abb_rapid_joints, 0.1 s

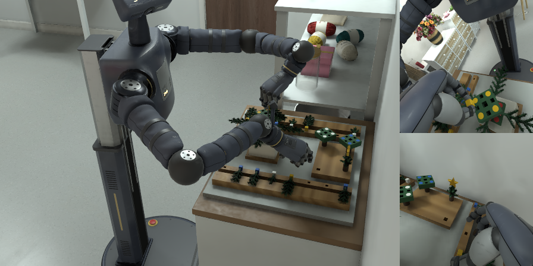R joints 75 48 -86 108 46 -54 89, 586 -123 133, 6 42 -91, 99 -15 0, 50, tips 15 2 125, 15 91 126, 7 43 74, -10 40 66, -21 39 59. L joints 84 16 -72 72 118 -105 -77, 483 31 238, -6 8 -100, 79 61 0, 1, tips 15 -35 124, 16 -58 125, 7 -45 62, -10 -43 56, -22 -42 51. Torso joints 728. Base. Camera 559 -1404 1100, -19 81 -56, 98 19 -5
T_ROB_R: MoveAbsJ [75.1,48.4,-86.4,108.3,45.7,-54.4,88.8], vmax, fine, tool0;
T_ROB_R: g_MoveTo 50.4;
T_ROB_R: Set_thumb [14.9,1.8,124.6];
T_ROB_R: Set_index [15.1,91.3,125.5];
T_ROB_R: Set_middle [6.6,43.1,73.9];
T_ROB_R: Set_ring [-9.9,39.9,65.9];
T_ROB_R: Set_little [-21.1,38.6,59.2];
T_ROB_L: MoveAbsJ [84.0,16.4,-71.8,72.1,117.9,-104.5,-77.0], vmax, fine, tool0;
T_ROB_L: g_MoveTo 1.4;
T_ROB_L: Set_thumb [15.4,-35.1,124.4];
T_ROB_L: Set_index [16.1,-58.1,125.1];
T_ROB_L: Set_middle [6.8,-44.8,62.4];
T_ROB_L: Set_ring [-10.0,-43.4,55.6];
T_ROB_L: Set_little [-21.8,-41.7,50.5];
Set_torso [727.7];
Set_base [0.0,0.0,0.0];

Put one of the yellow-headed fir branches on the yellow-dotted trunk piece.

T_ROB_R: MoveAbsJ [75.1,48.5,-86.3,108.3,45.7,-54.3,88.9], vmax, fine, tool0;
T_ROB_R: g_MoveTo 50.5;
T_ROB_R: Set_thumb [15.1,1.2,124.5];
T_ROB_R: Set_index [15.1,91.5,125.5];
T_ROB_R: Set_middle [6.6,43.6,73.3];
T_ROB_R: Set_ring [-10.0,40.0,66.0];
T_ROB_R: Set_little [-20.7,38.7,58.7];
T_ROB_L: MoveAbsJ [83.4,16.4,-72.0,72.2,117.5,-103.9,-77.1], vmax, fine, tool0;
T_ROB_L: g_MoveTo 0.3;
T_ROB_L: Set_thumb [16.9,-46.3,121.1];
T_ROB_L: Set_index [17.8,-47.3,121.2];
T_ROB_L: Set_middle [6.8,-44.3,63.0];
T_ROB_L: Set_ring [-10.1,-43.7,55.4];
T_ROB_L: Set_little [-21.2,-40.9,51.2];
Set_base [-0.2,0.0,0.0];
